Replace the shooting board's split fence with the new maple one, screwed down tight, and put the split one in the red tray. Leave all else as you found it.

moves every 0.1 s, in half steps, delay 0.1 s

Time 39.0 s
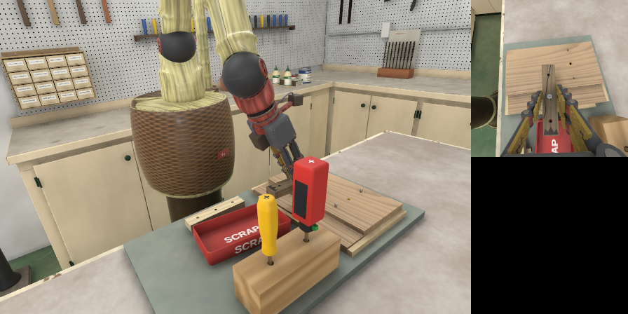C524 R528579397540589522549499413031e477430435

R398506442499506502500
R404506444499506502500
R416506448499506502500
R436508462500506503500
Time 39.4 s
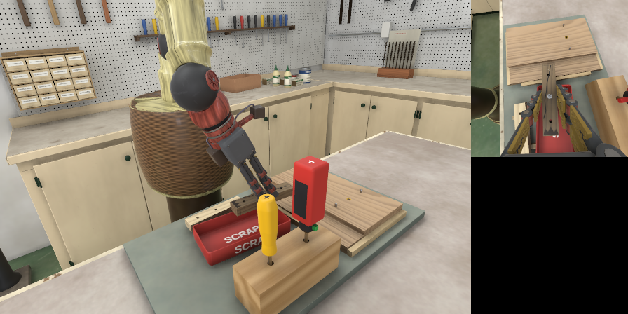C524 R507581385542588521545499411031e465433428

R458510476
R479510488
R493510497
hold
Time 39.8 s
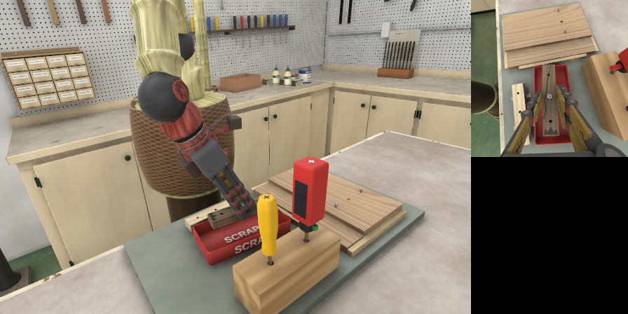C524 R498583379542589520543500410031e459436424

hold
hold
hold
hold
R497510495
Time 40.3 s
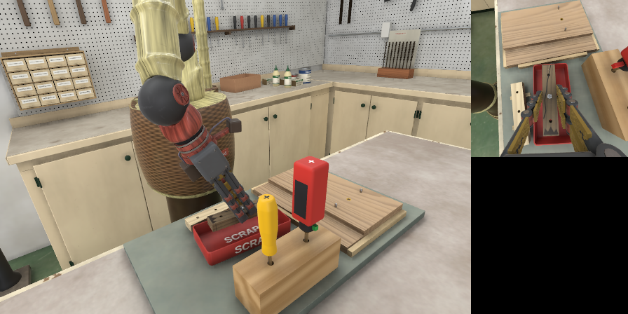C524 R497584378541589520543500410031e459436424

R496524489
R498536490
R500538497
R500530503
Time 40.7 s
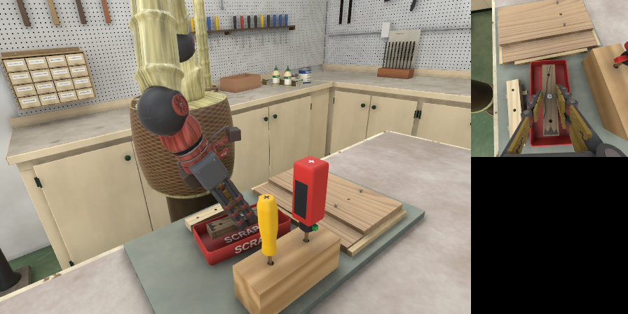C524 R497589376541589520543501410031e459441420

R498520506
R499510504
R499508504497500500512
hold
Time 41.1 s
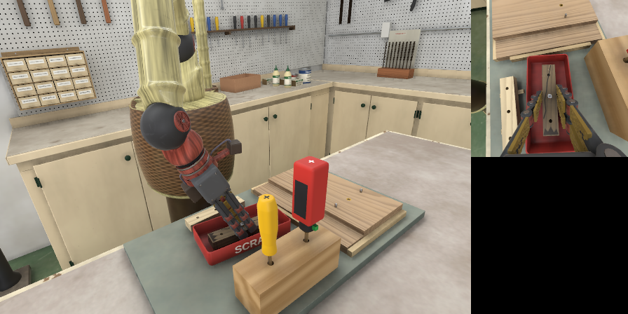C524 R497595376541589520543500410031e460444418

hold
hold
hold
R500498503500500500500
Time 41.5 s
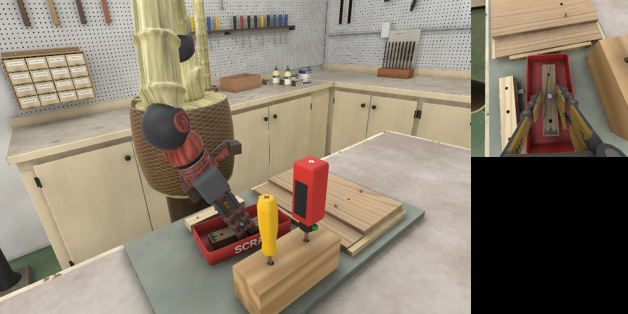C524 R497595376541589519543500410035e460445418

hold
hold
hold
hold
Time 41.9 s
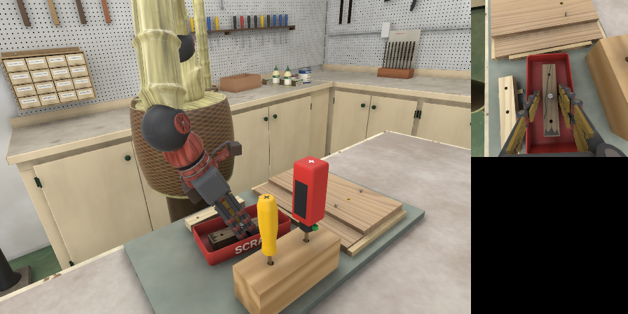C524 R497596376541589519543500410043e460445418

hold
R502492501497500507500
R502488501492500517500
R503482503487500526500
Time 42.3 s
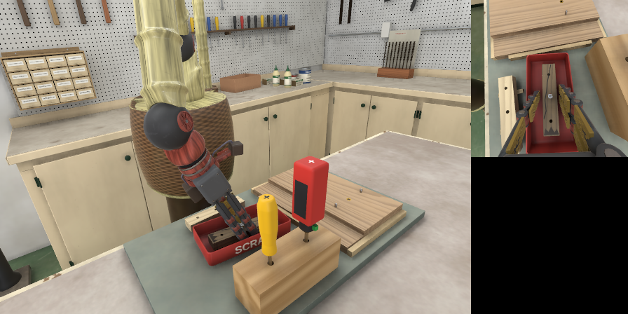C524 R497595376538591518543500410043e460444419

R503478505483500530483
R505476504484500533500
R505476504484500533500
R503480503485500529500
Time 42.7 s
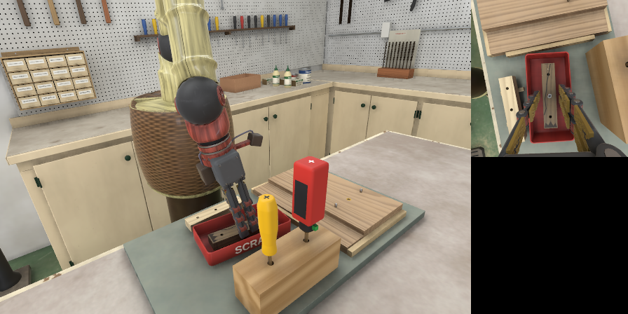C524 R497592377518598509543500410042e468437425

R503482500487500523500
R502486501492500517500
R500490503494500511500
R500492503497500507500
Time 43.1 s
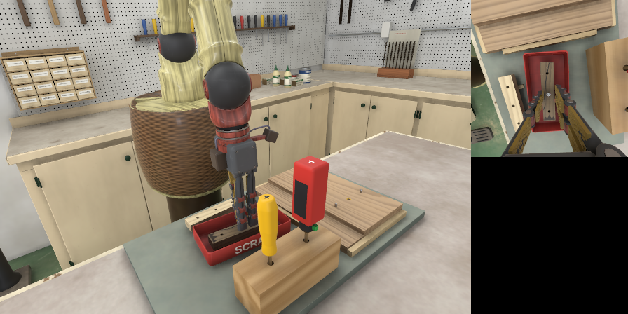C524 R498590377503600501543499410026e474433430

R500494503498500506500
R500494503
hold
hold
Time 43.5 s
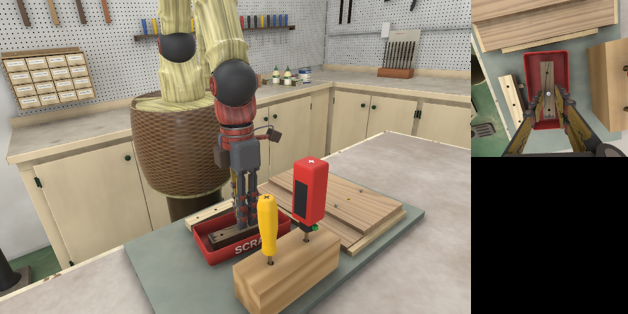C524 R498589377500600500543500410026e476432431

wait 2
R498506506500500500494
R497514507
R497516507
R497510503
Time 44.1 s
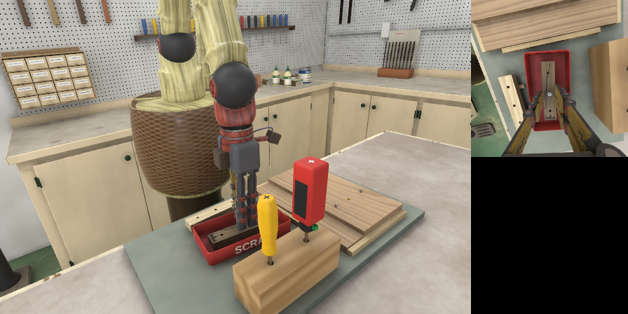C524 R497591377500600500543500410026e476433430

R499504504
hold
hold
R500496503497500500488
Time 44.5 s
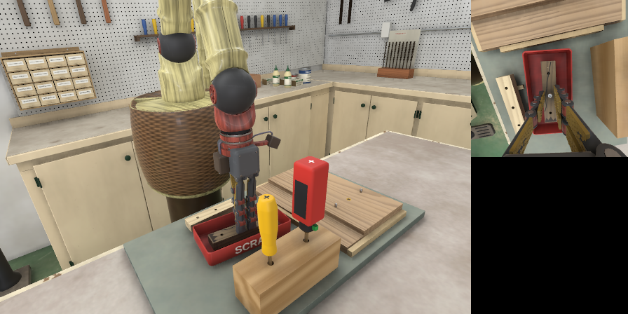C524 R497593377500600500543500410020e477434429

hold
R500496503500500500500
hold
hold
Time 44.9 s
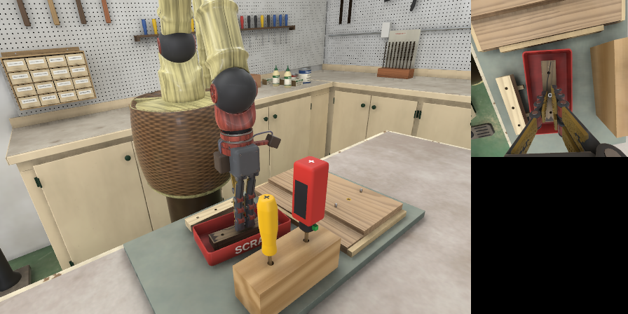C524 R497593378500600499543499410008e477434430

R497494503
R497490503
R499482504
R499474504
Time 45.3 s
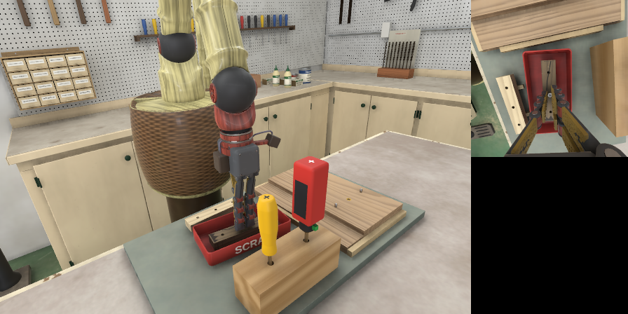C524 R497592377500600499543499410008e476434430

R500466503
R497462503
R483460517500496500500
R468460536500492500500
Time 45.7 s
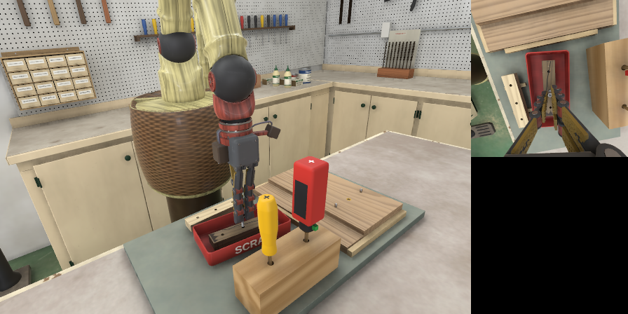C524 R497586378500600499543499410008e475430433

R449472557500486500500
R438488568502482501500
R442500563502482501500
R457502547502486501500
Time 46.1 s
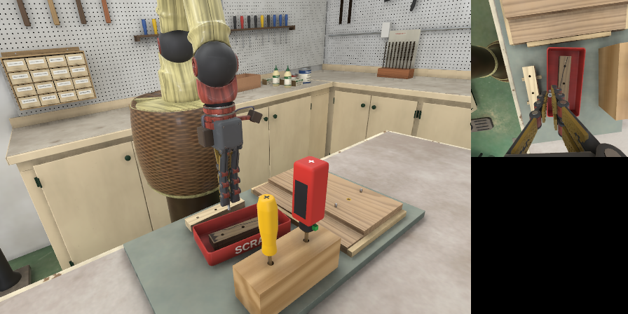C524 R488582387500600499551499414008e470423439

R472506532502492501500
R485510519500496503500
R492510509
R497508507
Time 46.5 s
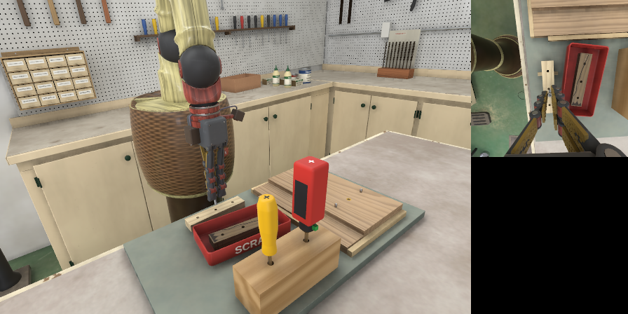C524 R481584394500600499557500418008e467422441

R499502504500500500500
R499498504
hold
hold
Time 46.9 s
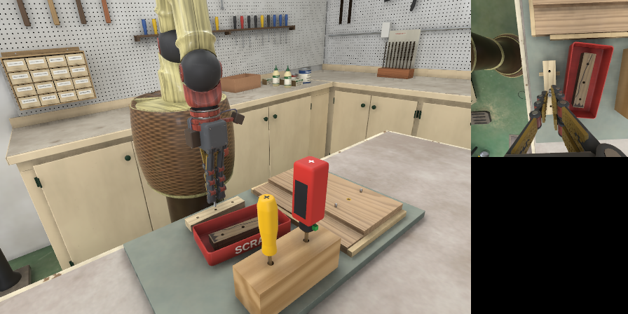C524 R481585395499600500557500418008e467422440

hold
R499500502
R499504502
R499508502
R500508503
R500506503
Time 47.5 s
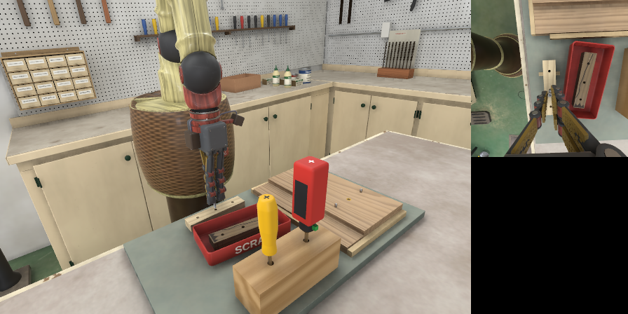C524 R481586394499600500557500418008e467423439

R500506503
R499506504
R499508504
R500508503498500499500
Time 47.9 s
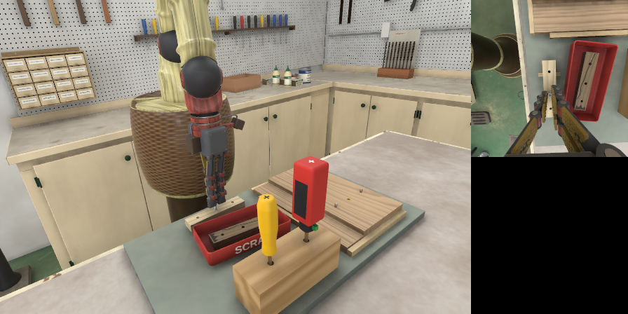C524 R481588394499600500557500418008e468424438

R500510503
R499508502
R499508502
R500506503
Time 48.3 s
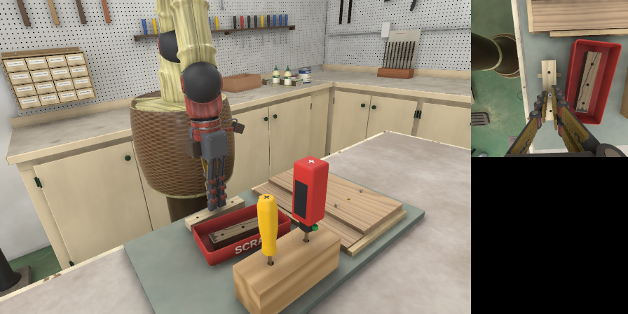C524 R481590394500600499557500418008e468426437

hold
R500498503
hold
hold
R499496502500500500514
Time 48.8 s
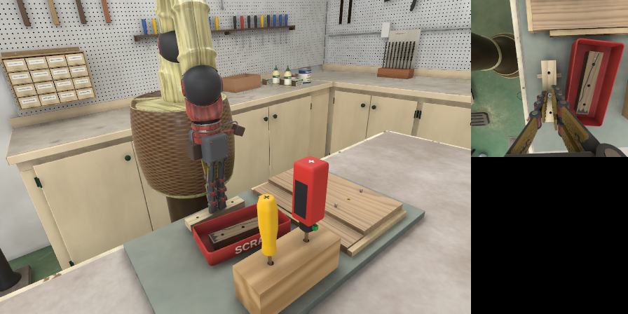C524 R481592394500600499557499418008e468427436

hold
hold
hold
hold
hold
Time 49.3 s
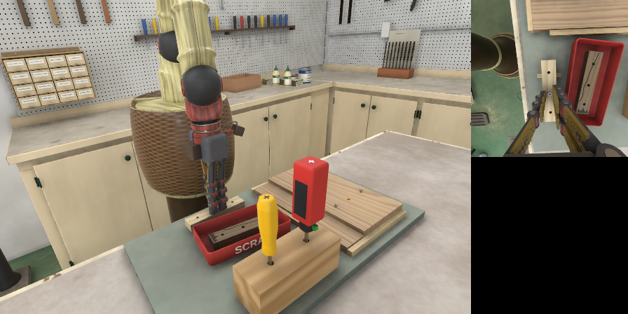C524 R481592394500600499557500418019e468427436

R499494504500500500530
R499490504
R499488504503500497500
R497490503509500489500
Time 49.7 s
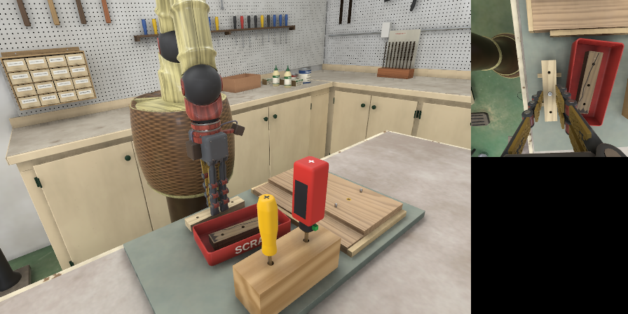C524 R481591394500600500557500418037e467426436

R496494502514500483500
R493494499517500475500
R494494501520500472500
R496494502519500469500
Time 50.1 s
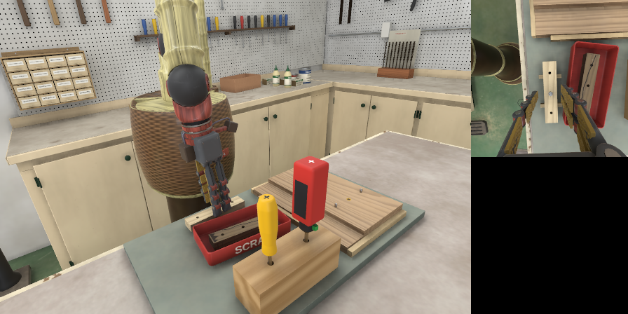C524 R481590394511599508557500418053e463427434

R497494503518500471500
R497494503517500475500
R499494502513500480500
R499496504508500486500
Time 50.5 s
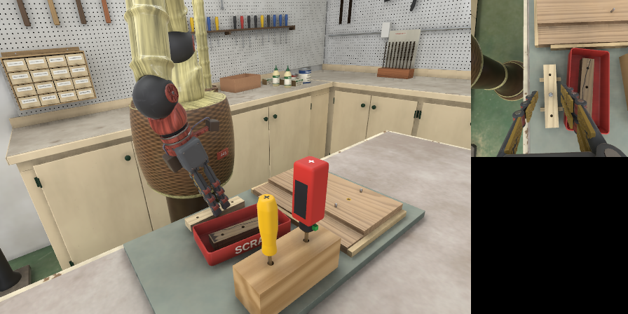C524 R480589394531592522557500418053e453433427

R499496504506502492500
R499496504505500494500
hold
hold
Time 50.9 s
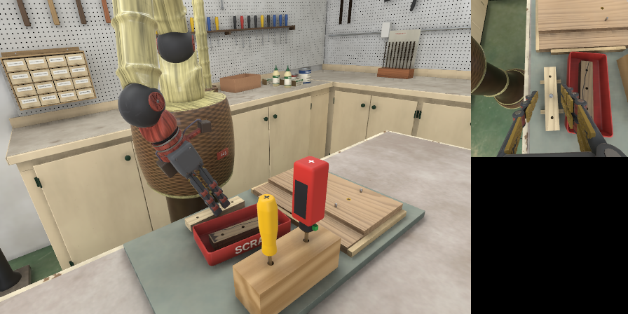C524 R481589394537589525557500418053e451434426

hold
hold
R503506503500502500496
R506516499
R506520499
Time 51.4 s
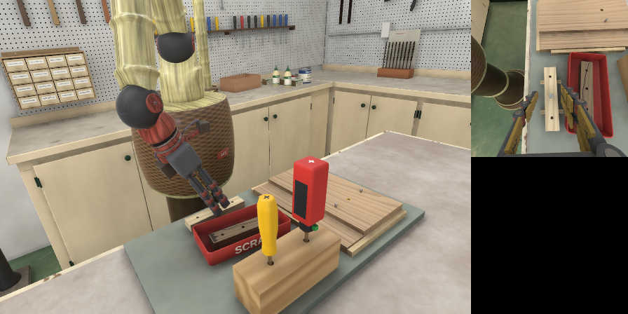C524 R481589394538589525557500418053e451435426

R503516500
R500510503
R499504504
R499500504
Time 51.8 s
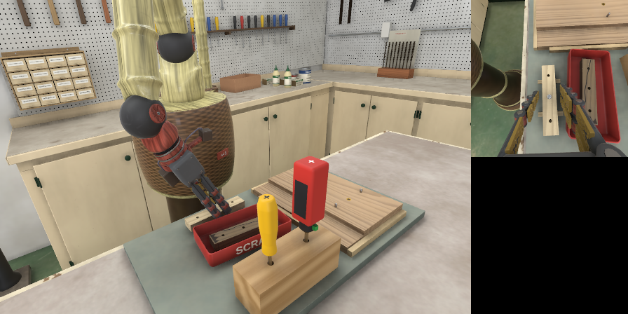C524 R481593393538589526556500417049e452438423

hold
hold
R500496503500500500460
R500496503500500500460
R500496503500500500460
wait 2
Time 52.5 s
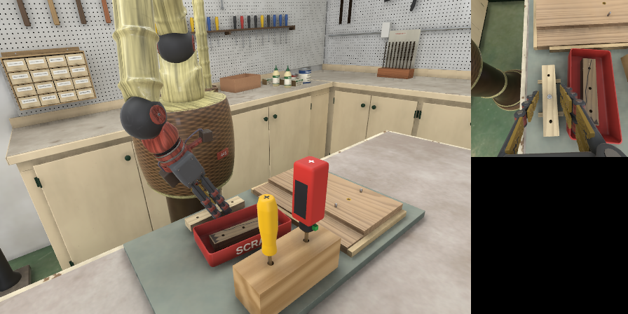C524 R481594393538589526556500417048e452438423

R499498502500500500460
R499498502500500500460e504498485
hold
hold
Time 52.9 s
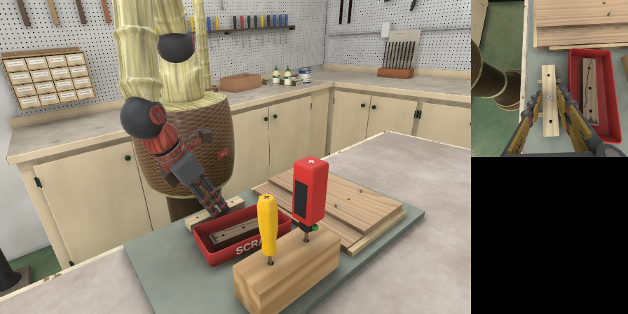C524 R481594393538589526556500417032e452438423

hold
hold
hold
R499490504
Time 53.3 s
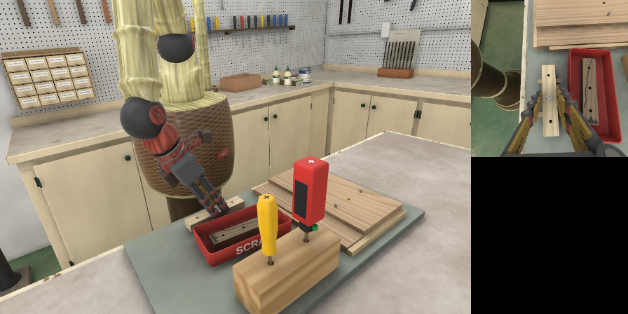C524 R481594393538589526556500417031e452438422

R499480504
R505458504
R515434504
R539432503
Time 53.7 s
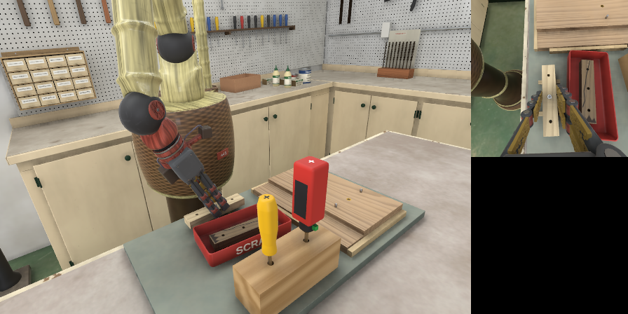C524 R482590393538589526556500417031e452436424

R573452505
R600478506
R611490502
R610496504
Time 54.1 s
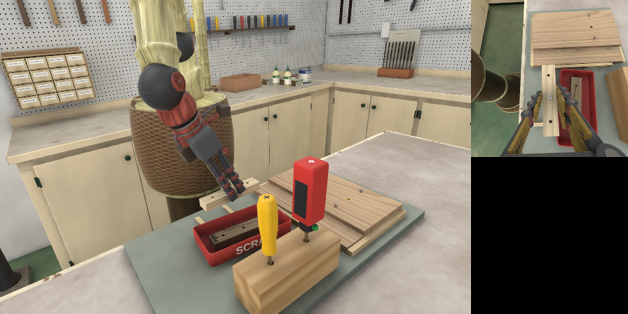C524 R494581394537589526556501417031e460429430

R609496505
R607494507
R607494504
R609496505
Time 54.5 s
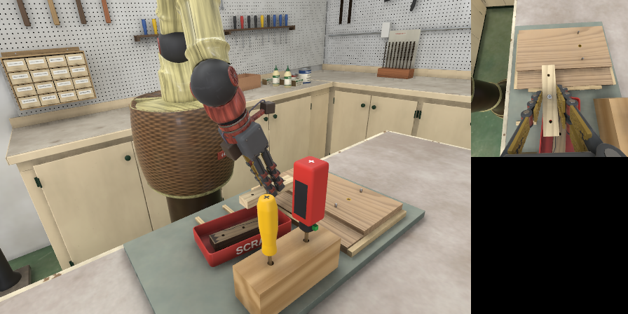C524 R517581394536589526557501418031e472431431

R610496504
R610496504
R610496504
R603496506
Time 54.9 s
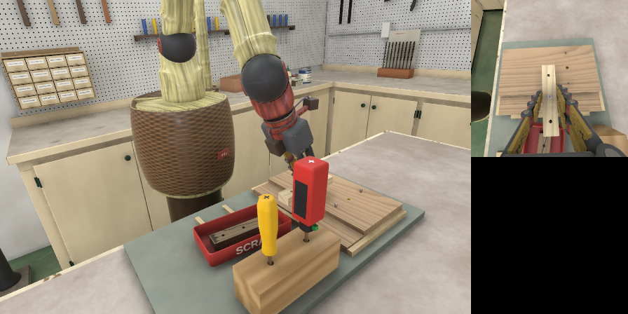C524 R542581395536589526557501418031e488435433

R593496505497502497500
R574498503
R550502502
R527506501
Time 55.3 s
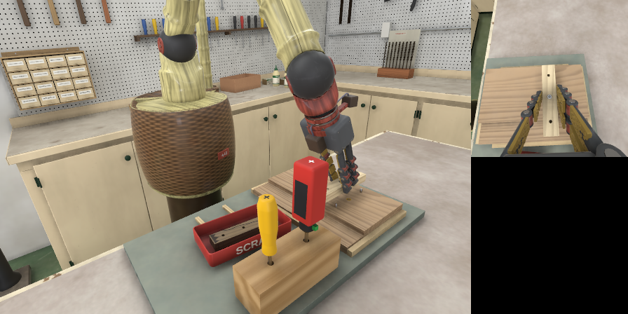C524 R558581395536590525556501417031e495438434

R510508500
R502506501
hold
hold
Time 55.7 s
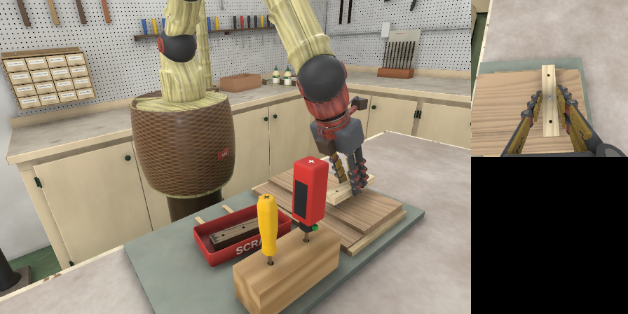C524 R562583395537589525556500417031e497440433

hold
R500498503
R502502501
R502506501
R500508503
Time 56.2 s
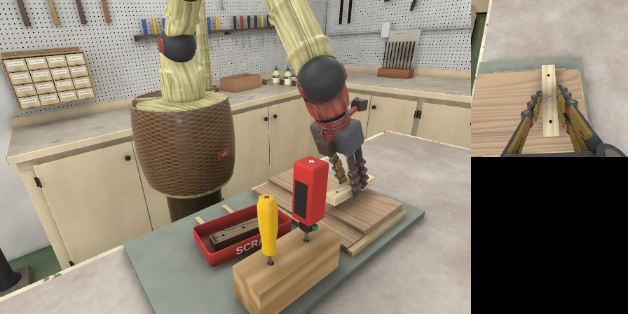C524 R562583395537589525556500417031e497441433

R497510503
R497508503
R499508502
R499508502
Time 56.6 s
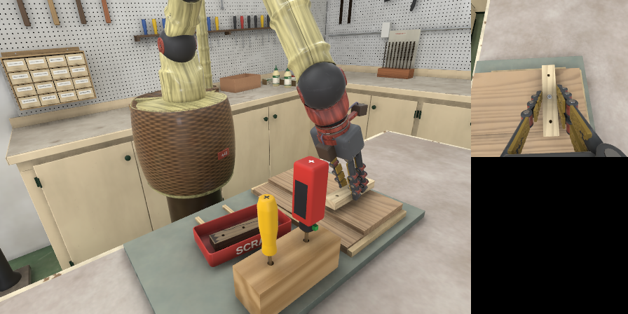C524 R562586395537589525556500417031e498442432

R499510502
R502510501
R502504501
hold
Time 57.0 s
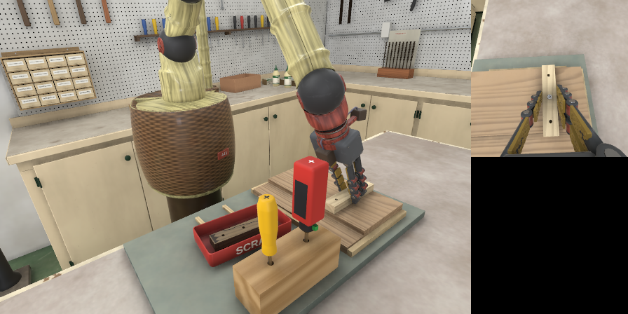C524 R562588395537589525556500417031e499444431

hold
R499496502500500500500
hold
hold
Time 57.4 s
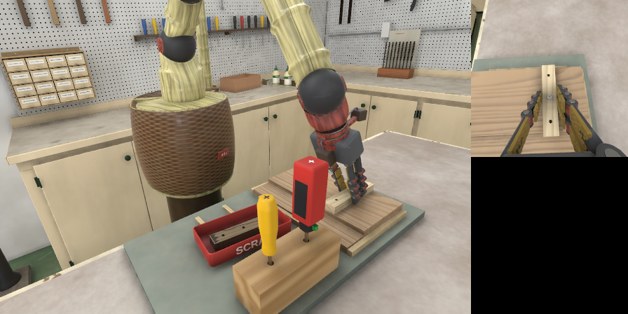C524 R562588395537589526556501417031e499444431

hold
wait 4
R497496503500500500515
hold
hold
